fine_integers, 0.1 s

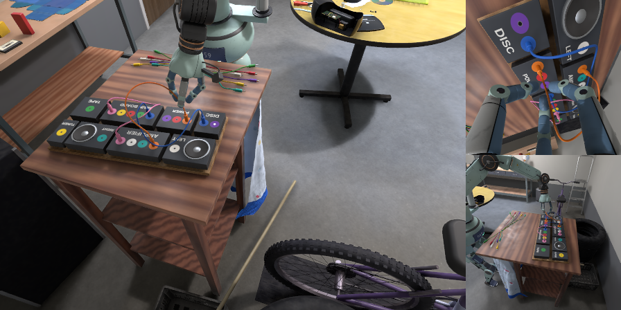R 605 133 986, 18 -25 -95, 68 -67 31, 18, tips 0 -16 144, 14 10 146, -14 10 146. Base. Camera 1146 456 1478, -60 -21 -77, -27 96 -5
60473,13298,98621,26159,10827,1037,1821,0,-1643,14439,1380,1013,14554,-1442,1037,14560,0,0,0

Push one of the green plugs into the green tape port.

60153,13119,100420,25994,11482,784,2252,0,-1897,14592,1690,1011,14648,-1648,1026,14611,1,-1,-3
